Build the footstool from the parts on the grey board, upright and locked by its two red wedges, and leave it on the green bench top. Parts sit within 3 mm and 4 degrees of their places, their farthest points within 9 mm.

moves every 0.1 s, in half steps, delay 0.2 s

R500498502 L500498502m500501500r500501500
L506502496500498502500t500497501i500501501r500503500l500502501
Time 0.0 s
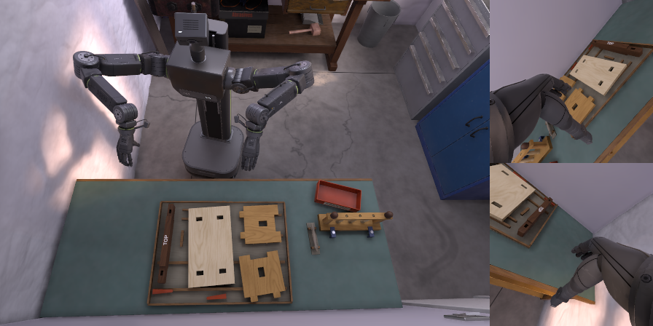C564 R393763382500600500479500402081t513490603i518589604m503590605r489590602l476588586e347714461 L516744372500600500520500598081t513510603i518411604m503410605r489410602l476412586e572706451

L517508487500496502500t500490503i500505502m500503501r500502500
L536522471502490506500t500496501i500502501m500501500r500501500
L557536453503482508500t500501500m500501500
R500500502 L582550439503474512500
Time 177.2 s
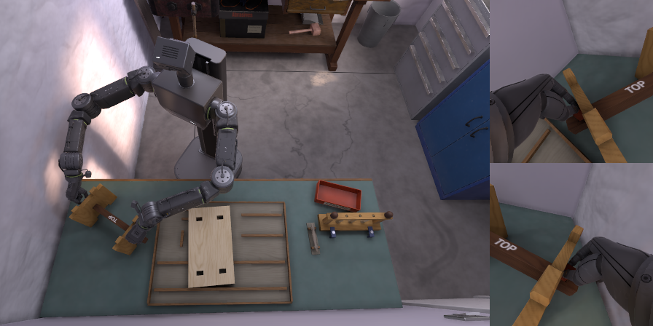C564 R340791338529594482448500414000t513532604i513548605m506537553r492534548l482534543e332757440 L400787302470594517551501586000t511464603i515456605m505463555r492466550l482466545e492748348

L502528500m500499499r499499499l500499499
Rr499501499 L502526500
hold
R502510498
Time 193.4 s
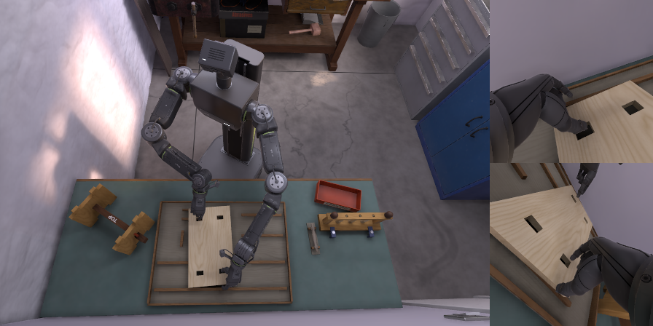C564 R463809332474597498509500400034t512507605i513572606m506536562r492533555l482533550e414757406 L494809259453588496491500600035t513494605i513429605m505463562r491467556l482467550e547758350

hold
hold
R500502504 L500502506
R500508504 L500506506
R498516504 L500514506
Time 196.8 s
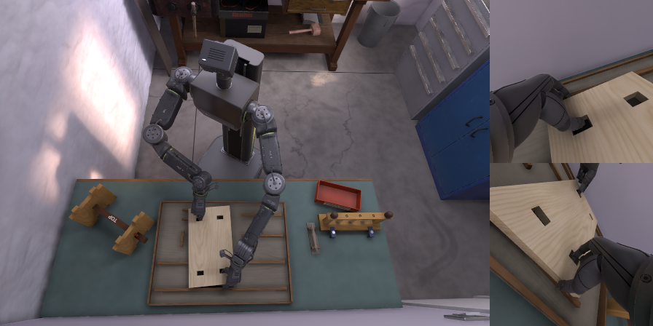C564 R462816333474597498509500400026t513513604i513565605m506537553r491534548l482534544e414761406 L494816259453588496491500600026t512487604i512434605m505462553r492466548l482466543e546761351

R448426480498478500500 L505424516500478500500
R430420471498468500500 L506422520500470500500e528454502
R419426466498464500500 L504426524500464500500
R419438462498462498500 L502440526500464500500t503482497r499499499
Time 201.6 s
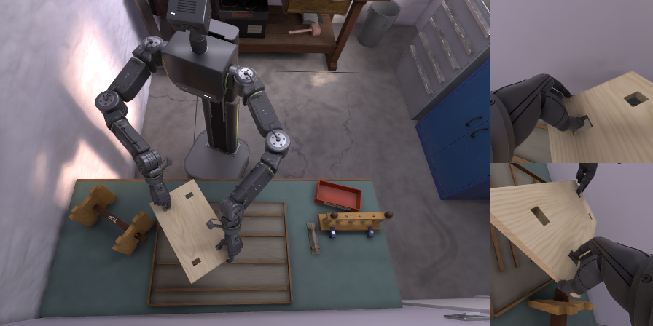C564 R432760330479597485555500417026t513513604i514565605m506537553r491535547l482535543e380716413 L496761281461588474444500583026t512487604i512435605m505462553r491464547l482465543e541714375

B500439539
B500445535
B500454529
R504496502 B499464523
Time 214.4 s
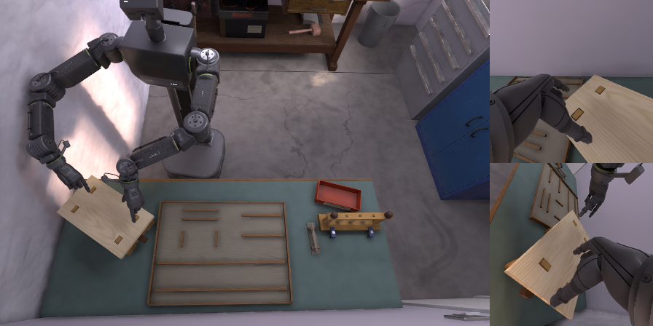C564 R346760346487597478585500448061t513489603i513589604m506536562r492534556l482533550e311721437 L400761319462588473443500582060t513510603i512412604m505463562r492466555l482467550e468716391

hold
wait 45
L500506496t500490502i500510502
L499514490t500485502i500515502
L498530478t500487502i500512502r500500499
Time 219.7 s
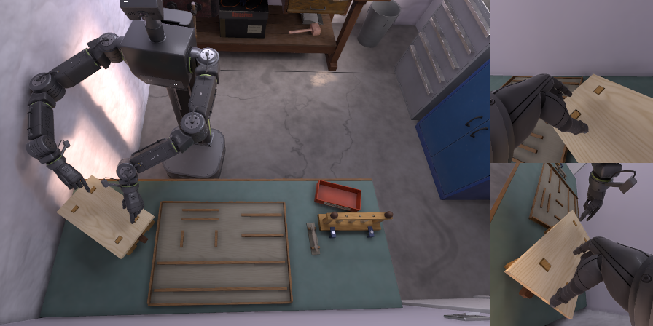C564 R346760346487597478585500448061t513489603i513589604m506536562r492534556l482533550e311721437 L400765315462589473443500582041t513498605i513424606m505463562r492466555l482467550e464718392

L499542482t500489500i500510500r500500499
L499534492t500499500i500501500
L500526498
L500520502i500495500
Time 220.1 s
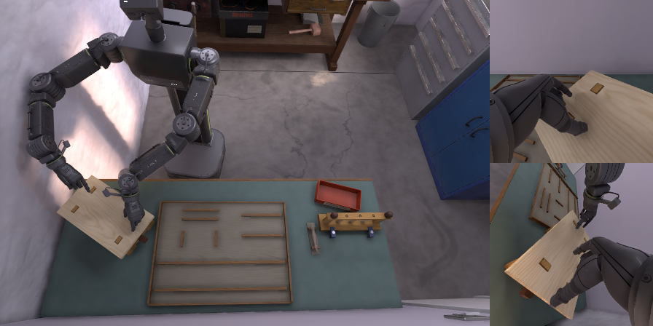C564 R346760346487597478585500448061t513489603i513589604m506536562r492534556l482533550e311721437 L399773310462589474443500582036t513494605i513428606m505463562r492466556l482467550e455723394

L500524502t500504500i500496500
L500522502500500500500t499505500i499496500
L500518500t498506500i499496499
L498510500t497507500i498495499
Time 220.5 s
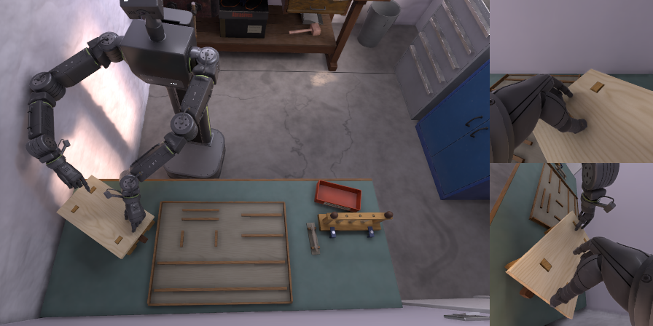C564 R346760346487597478585500448061t513489603i513589604m506536562r492534556l482533550e311721437 L399775309461588473443500582033t514491604i514429605m505463562r492466555l482467550e453725395

L498498504
L499482512t496508500e517482493
L504466526t496508500i499497500
L509450543t498509499i500494500
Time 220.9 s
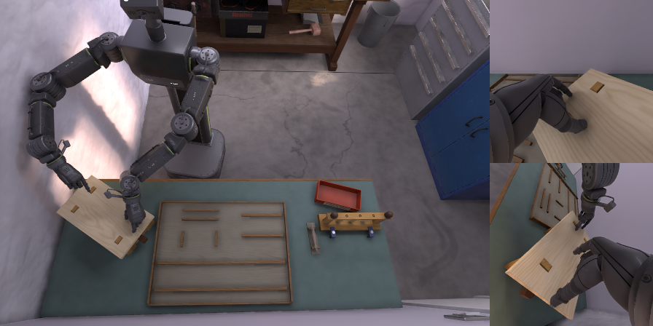C564 R346761346487597478585500448061t513489603i513589604m506536562r492534556l482533550e311721437 L399775309461588473443500582035t514492604i513426605m505463562r492466555l482467550e454725395

L512442555t501509500i501491500
L511444561t502510499i501490499
L511448561i500493499
L508458552i500496499
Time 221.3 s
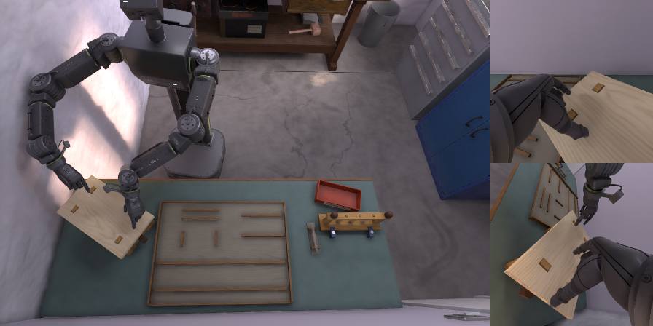C564 R346761346487597478585500448061t513489603i513589604m506536562r492534556l482533550e311721437 L399769314462588473443500582051t511504604i512418605m505463562r492466555l482467550e462720392

L507468538
L504480522
hold
hold
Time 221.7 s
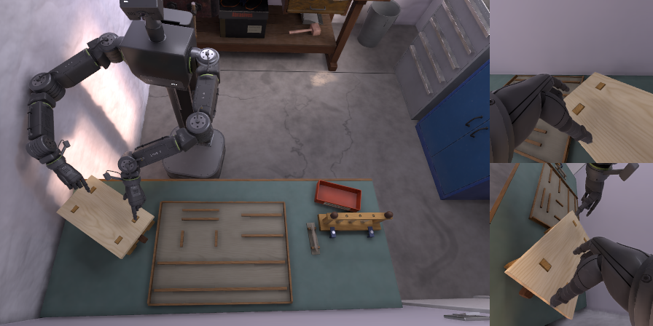C564 R346760346487597478585500448061t513489603i513589604m506536562r492534556l482533550e311721437 L401762323461588473443500582060t513510603i512411604m505463562r492466555l482467550e470716391

hold
hold
hold
hold
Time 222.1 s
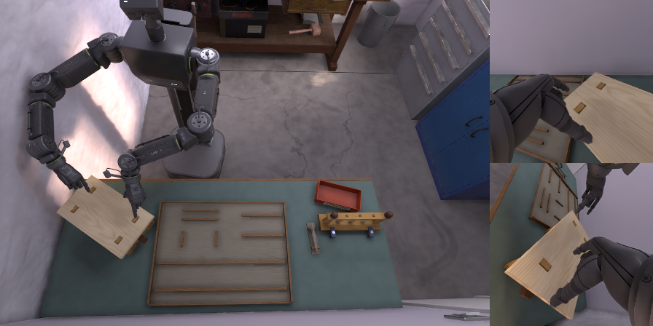C564 R346760346487597478585500448061t513489603i513589604m506536562r492534556l482533550e311721437 L401761324462588473443500582061t513510603i513411603m505463562r492466555l482467550e471716391

hold
hold
hold
hold
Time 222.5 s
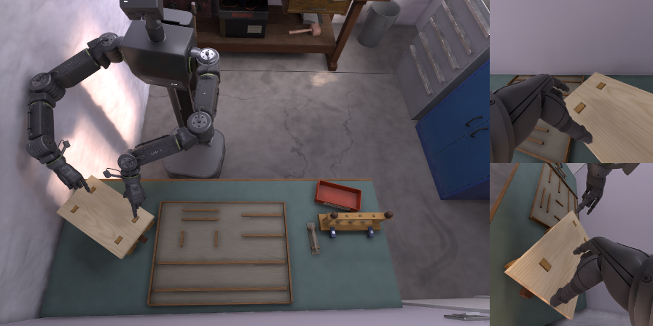C564 R346760346487597478585500448061t513489603i513589604m506536562r492534556l482533550e311721437 L401761324462588473443500582061t513510603i513411603m505463562r492466555l482467550e471716391

hold
hold
hold
hold
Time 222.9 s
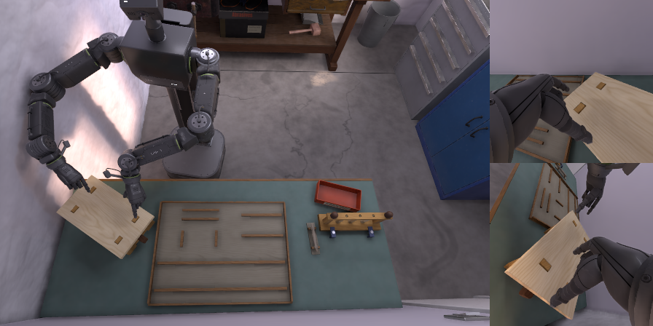C564 R346760346487597478585500448061t513489603i513589604m506536562r492534556l482533550e311721437 L401761324462588473443500582061t513510603i513411603m505463562r492466555l482467550e471716391

done
